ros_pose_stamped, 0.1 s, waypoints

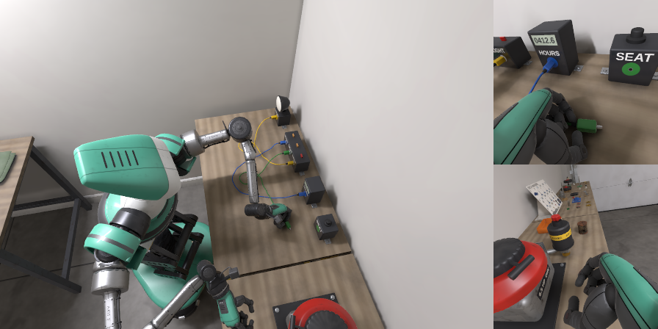R 568 -250 173, 69 19 -70, 26 -97 0, 7, tips 18 31 106, 18 63 108, 6 44 74, -10 40 66, -22 39 60. L 594 173 -2, 41 -16 -90, -38 -93 0, 6, tips 18 -32 105, 18 -63 107, 7 -43 73, -10 -40 65, -21 -39 59. Base. Camera 591 -377 1185, -18 55 -81, 95 30 0
right_pose: {position: {x: 0.5685, y: -0.2501, z: 0.1728}, orientation: {x: -0.915, y: -0.119, z: -0.382, w: 0.053}}
right_gripper: {position: 0.0073}
right_thumb: {thumb_x: 0.0178, thumb_y: 0.0309, thumb_z: 0.1062}
right_index: {index_x: 0.0182, index_y: 0.0629, index_z: 0.1077}
right_middle: {middle_x: 0.0061, middle_y: 0.0436, middle_z: 0.0741}
right_ring: {ring_x: -0.0101, ring_y: 0.0402, ring_z: 0.0662}
right_little: {little_x: -0.0216, little_y: 0.0392, little_z: 0.0599}
left_pose: {position: {x: 0.5942, y: 0.1734, z: -0.0017}, orientation: {x: 0.956, y: -0.188, z: 0.220, w: 0.041}}
left_gripper: {position: 0.0061}
left_thumb: {thumb_x: 0.0176, thumb_y: -0.0319, thumb_z: 0.1055}
left_index: {index_x: 0.0179, index_y: -0.0626, index_z: 0.1071}
left_middle: {middle_x: 0.0065, middle_y: -0.0433, middle_z: 0.0734}
left_ring: {ring_x: -0.0100, ring_y: -0.0403, ring_z: 0.0652}
left_little: {little_x: -0.0212, little_y: -0.0391, little_z: 0.0590}
base: {forward: 0.0000, left: 0.0000, turn_left: 0.000}

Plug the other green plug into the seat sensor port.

right_pose: {position: {x: 0.5683, y: -0.2502, z: 0.1727}, orientation: {x: -0.915, y: -0.124, z: -0.380, w: 0.054}}
right_gripper: {position: 0.0074}
right_thumb: {thumb_x: 0.0177, thumb_y: 0.0307, thumb_z: 0.1065}
right_index: {index_x: 0.0182, index_y: 0.0630, index_z: 0.1077}
right_middle: {middle_x: 0.0060, middle_y: 0.0437, middle_z: 0.0729}
right_ring: {ring_x: -0.0102, ring_y: 0.0402, ring_z: 0.0664}
right_little: {little_x: -0.0212, little_y: 0.0384, little_z: 0.0594}
left_pose: {position: {x: 0.5938, y: 0.1742, z: -0.0053}, orientation: {x: 0.951, y: -0.211, z: 0.220, w: 0.048}}
left_gripper: {position: 0.0000}
left_thumb: {thumb_x: 0.0185, thumb_y: -0.0390, thumb_z: 0.1026}
left_index: {index_x: 0.0194, index_y: -0.0555, index_z: 0.1042}
left_middle: {middle_x: 0.0065, middle_y: -0.0433, middle_z: 0.0711}
left_ring: {ring_x: -0.0100, ring_y: -0.0403, ring_z: 0.0634}
left_little: {little_x: -0.0213, little_y: -0.0391, little_z: 0.0571}
base: {forward: -0.0001, left: -0.0005, turn_left: -0.001}
